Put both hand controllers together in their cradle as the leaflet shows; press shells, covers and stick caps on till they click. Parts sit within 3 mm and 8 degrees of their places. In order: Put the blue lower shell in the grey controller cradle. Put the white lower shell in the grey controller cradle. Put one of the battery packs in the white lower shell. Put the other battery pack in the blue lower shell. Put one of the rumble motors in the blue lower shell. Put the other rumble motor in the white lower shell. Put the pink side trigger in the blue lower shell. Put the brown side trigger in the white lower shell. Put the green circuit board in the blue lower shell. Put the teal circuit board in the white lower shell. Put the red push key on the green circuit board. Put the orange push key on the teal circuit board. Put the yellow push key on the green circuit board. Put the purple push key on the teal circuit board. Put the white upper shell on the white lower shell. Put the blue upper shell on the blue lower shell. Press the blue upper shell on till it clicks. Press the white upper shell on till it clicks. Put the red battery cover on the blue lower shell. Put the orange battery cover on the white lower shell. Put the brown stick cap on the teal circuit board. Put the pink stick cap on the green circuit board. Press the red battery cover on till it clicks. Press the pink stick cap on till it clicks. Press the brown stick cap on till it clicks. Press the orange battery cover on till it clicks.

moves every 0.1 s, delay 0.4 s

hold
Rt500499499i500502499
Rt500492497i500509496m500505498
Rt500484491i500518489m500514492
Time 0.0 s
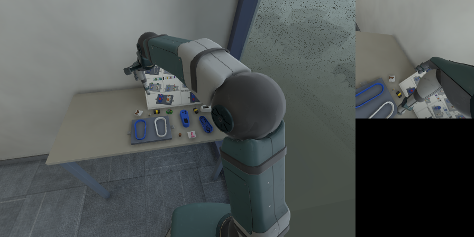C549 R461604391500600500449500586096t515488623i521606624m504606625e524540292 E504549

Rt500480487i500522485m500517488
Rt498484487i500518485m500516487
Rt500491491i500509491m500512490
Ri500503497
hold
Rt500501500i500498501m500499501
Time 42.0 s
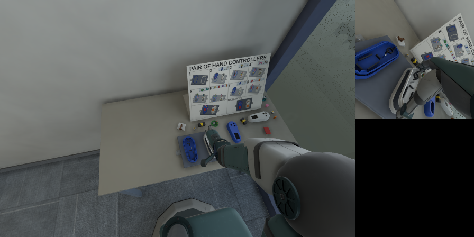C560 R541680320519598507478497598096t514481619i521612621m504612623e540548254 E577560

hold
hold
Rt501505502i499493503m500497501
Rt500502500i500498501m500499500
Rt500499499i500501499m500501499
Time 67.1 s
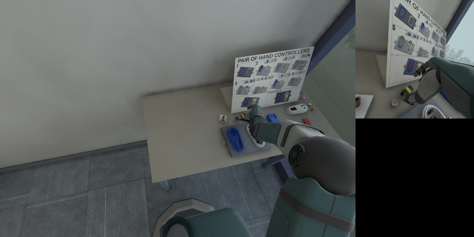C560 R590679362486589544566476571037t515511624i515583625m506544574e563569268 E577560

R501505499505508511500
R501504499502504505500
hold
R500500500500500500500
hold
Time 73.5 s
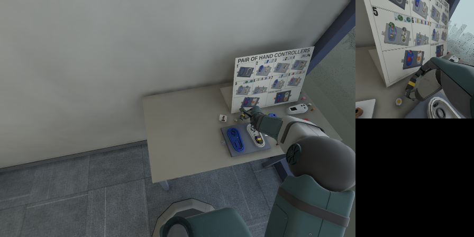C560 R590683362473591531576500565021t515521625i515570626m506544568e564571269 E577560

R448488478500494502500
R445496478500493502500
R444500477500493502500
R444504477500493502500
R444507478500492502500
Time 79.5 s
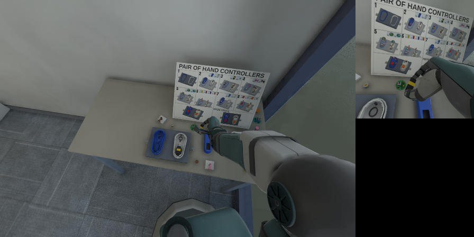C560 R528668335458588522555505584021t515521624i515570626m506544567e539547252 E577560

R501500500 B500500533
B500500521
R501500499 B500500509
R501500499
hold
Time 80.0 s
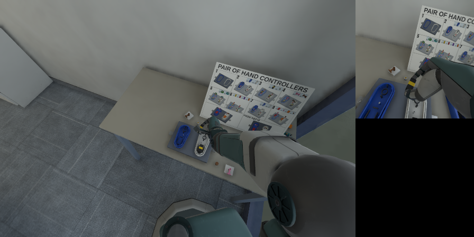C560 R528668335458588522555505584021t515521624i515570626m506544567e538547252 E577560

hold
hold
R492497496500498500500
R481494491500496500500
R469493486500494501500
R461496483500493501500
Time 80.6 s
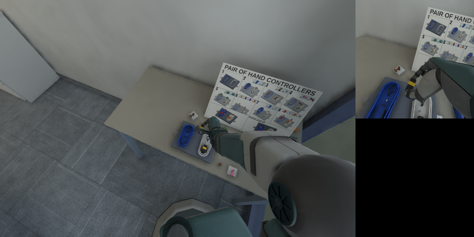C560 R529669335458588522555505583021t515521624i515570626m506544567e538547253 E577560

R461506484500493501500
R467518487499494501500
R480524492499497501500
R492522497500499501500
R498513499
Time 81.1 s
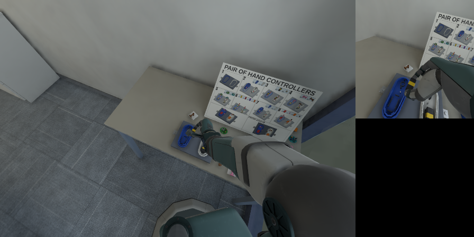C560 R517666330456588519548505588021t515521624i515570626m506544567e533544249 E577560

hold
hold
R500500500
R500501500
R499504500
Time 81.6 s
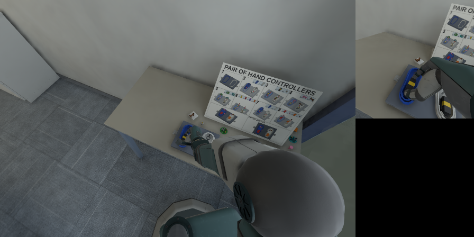C560 R508676326454587515543507590021t515521624i515570626m506544567e529549255 E577560

R498508499
R498508499
R500505499
R500503500
R501502500
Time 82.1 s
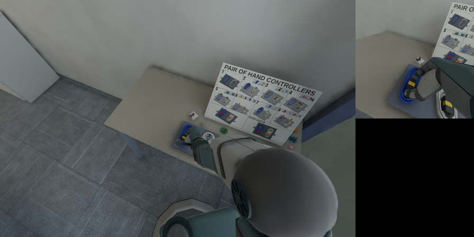C560 R507677326453587516543507590021t515521624i515570626m506544567e528550256 E577560

R501501500
R502501500
R503500501
R503500501
R502501501499500500500
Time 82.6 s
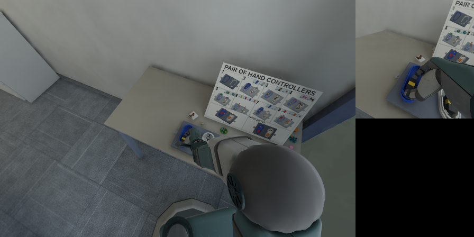C560 R507680326453587515543507590021t515521624i515570626m506544567e528552258 E577560

hold
R501502500
R500503499
R500503499
R500504499
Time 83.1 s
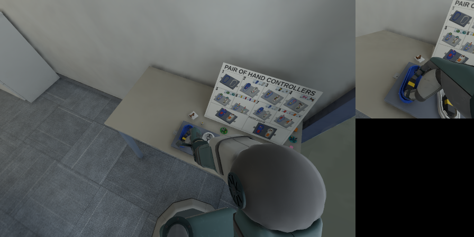C560 R508680326454587515543507590022t515520625i516568626m506544567e528552258 E577560

hold
hold
Rt501506499i499498499
Rt501502500i500499500
Rt500499500i500501500
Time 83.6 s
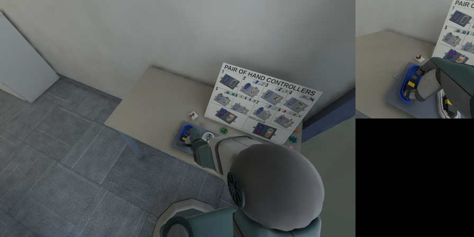C560 R508680326454587516543506590022t515520625i516568626m506544567e528552259 E577560

Rt500497500i500504500
Rt500497500i500505500
hold
R499503500
Ri499506501
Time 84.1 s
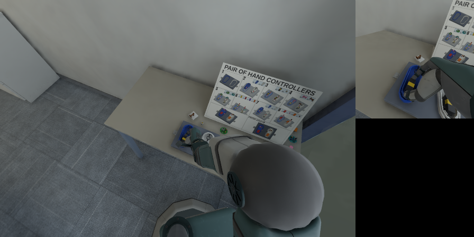C560 R508680326454587516543506590024t515517625i517567625m506544567e528552259 E577560

Ri499507501
Ri498508501
R500502499t500502500i498508501
Ri498509501
Ri498509501
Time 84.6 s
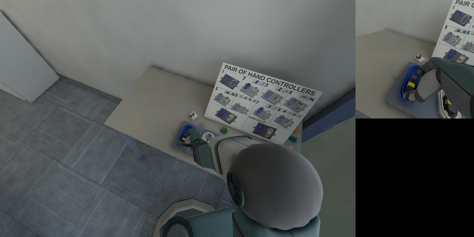C560 R508681326454587515543507590026t515515625i517568625m506544567e528553259 E577560

R501502500i498509501
R501500500i498510501
R501492500
R500485497
R493489486500498500500
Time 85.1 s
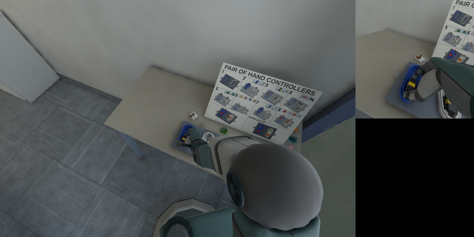C560 R508681326454587515543507590026t515517625i517570625m506544567e528552259 E577560

R488498478500496500500i500498500m500500503
R491503484t500501500i501496499m500499505
R496504494t500502500m500499505
R498506499i500497499
R498509500i500497500
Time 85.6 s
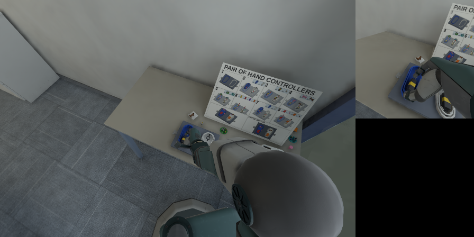C560 R506676322454587514541507591030t515517625i515580626m506544567e528549255 E577560

Ri499498500
R498506498
R497500498
R496493499
R497488500i500501501
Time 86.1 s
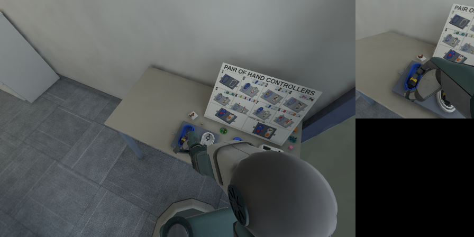C560 R505678320453587515540506592025t516519625i516574625m506543573e527549255 E577560

R499488500
R500493500m500500501
hold
hold
hold
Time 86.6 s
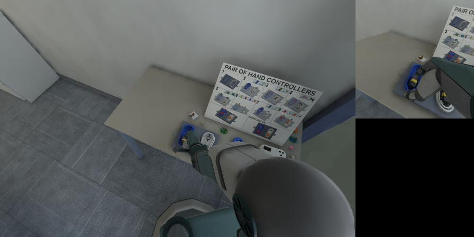C560 R505674319453587514540507592025t516519625i515575626m506543573e527547252 E577560

hold
hold
R499500500
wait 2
R501499500
R502495502501500500500
R503493506502500500500
R506498512503501500500
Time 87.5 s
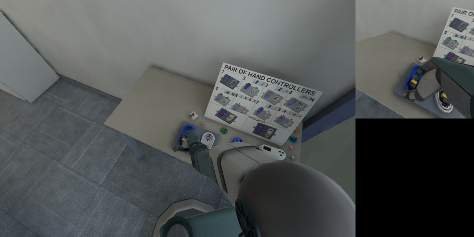C560 R504673319453587513539507592026t516519625i515575626m506543574e527546251 E577560

R508505516504501500500
R505512512504500499500
R502513504504500500500
R501509500
R501503499501500500500
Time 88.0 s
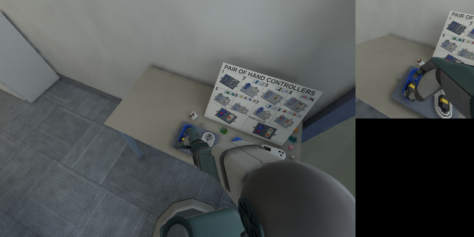C560 R506672323454587517541504591025t516519625i515575626m506543574e528546251 E577560

hold
hold
R500505500
R500511500
R500512500
R500509500
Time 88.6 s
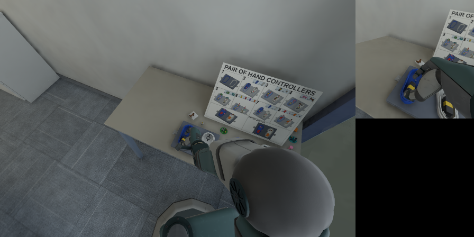C560 R507676325454586520540500592025t516519625i515575626m506543574e528550256 E577560

hold
hold
Rt498505500i500493500
hold
Rt499505500i500492500
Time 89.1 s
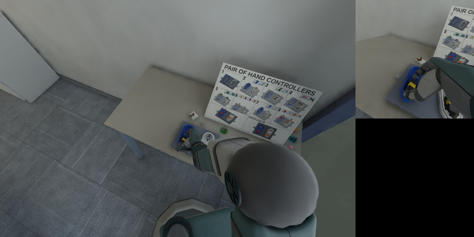C560 R507680325454586521540500592025t517519625i515575626m506543574e527553259 E577560

R501504501t499506499i500497499
Rt499507499i500498499
hold
hold
hold
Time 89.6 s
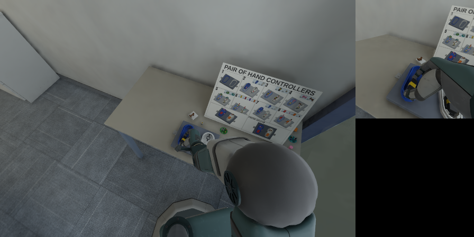C560 R507680325454586520540500592022t516520625i515571626m506543574e527553259 E577560

hold
Rt499503499i500496499
Rt500506499i501492499m500500499
Rm500500497
hold
Rm500500497
hold
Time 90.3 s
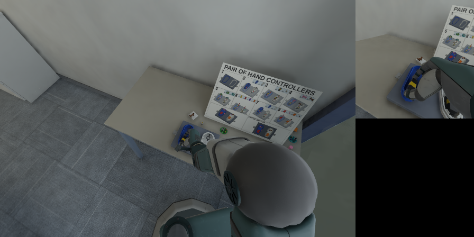C560 R506680325454586520540500592022t516521625i515572626m506543574e527553259 E577560

Rt499507499m500500497
hold
R502498500500499499500
R502488501499497497500
R500475499496492492500i500495499m500501499
R496463494493485486500m500501500
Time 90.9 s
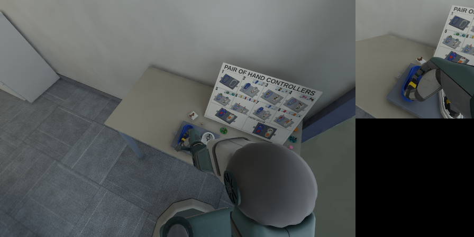C560 R507680325454586520540500592022t516520624i515571626m507543569e527553259 E577560

R492468485491480483500t501505500
R489485474491477483500
R488498471492479486500
R489504476494483490500
R492505485496489494500
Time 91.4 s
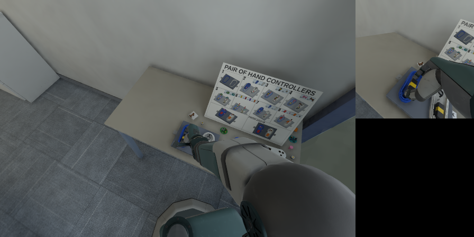C560 R506668322468595504521503598021t515521624i515570626m507544568e529543247 E577560

R496502494
hold
hold
hold
B500500498
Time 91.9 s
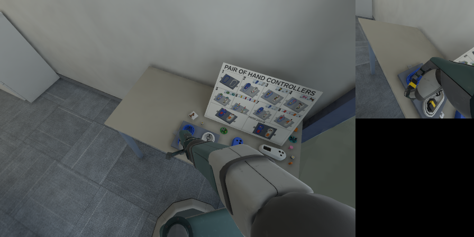C560 R503669311486598489497511599022t515521625i515570626m507544568e527540242 E577560

B500500489
B500500475
R501500500 B500500461
B500500450
R501500500 B500500441
B500500434
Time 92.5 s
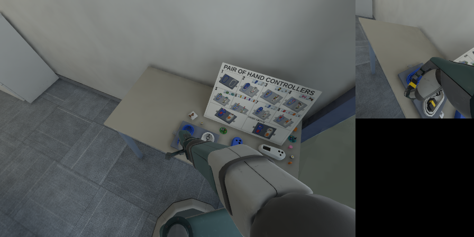C560 R502669311486598489497511599022t515521625i515570626m507544568e527540242 E577560

R501500500500500500500 B500500429
B500500425
B500500424
B500500426
B500500430
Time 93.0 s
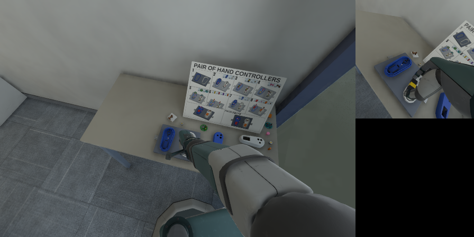C560 R503669311486598489497511599022t515521625i515570626m507544568e527540242 E577560

B500500436
B500500444
B500500455
B500500466
R499500499 B500500479
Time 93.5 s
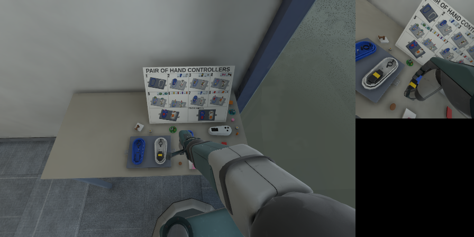C560 R503669311486598489497511599021t515521625i515570626m507544568e527540242 E577560

B499500491
B494500499
B483500501
B471500501
B459500501
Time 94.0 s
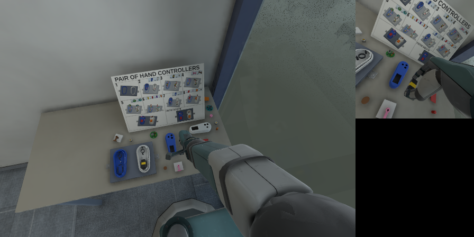C560 R502669311485598489497511599021t515521625i515570626m507544568e527540242 E577560

B450500501
B443500501
B438500501
B436500500
B436500500
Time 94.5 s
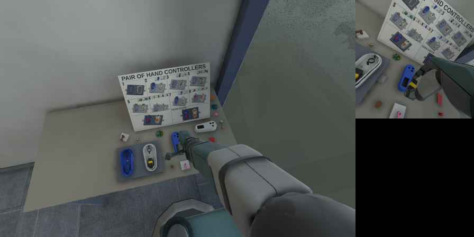C560 R502669311485598489497511599021t515521625i515570626m507544568e526540242 E577560

B438500500
B443500501
B450500501
B460500500
B471500500
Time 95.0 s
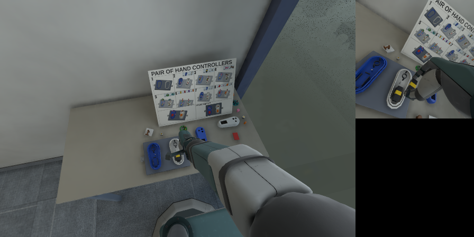C560 R502669311486598489497511599021t515521625i515570626m507544568e527540242 E577560

B483500500
hold
hold
R499497495499497499500 B500500500
R496496490498494497500
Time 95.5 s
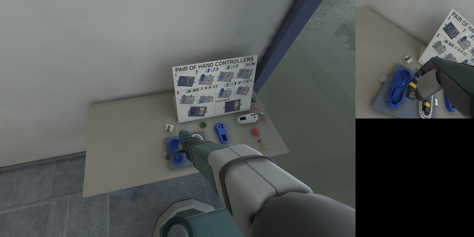C560 R503669311486598489497511599021t515521625i515570626m507544568e527540242 E577560

R495505489497491495500
R496516491496490494500
R497520495497491495500
R498518498498494497500
R499511499499497498500
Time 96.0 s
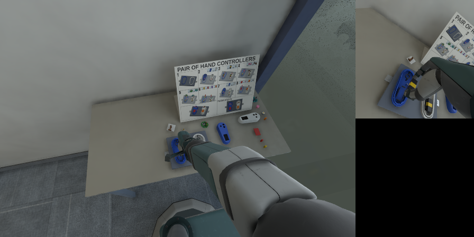C560 R502668309488598487493512599021t515521625i515570626m507544568e527539241 E577560

hold
hold
hold
hold
R500504500
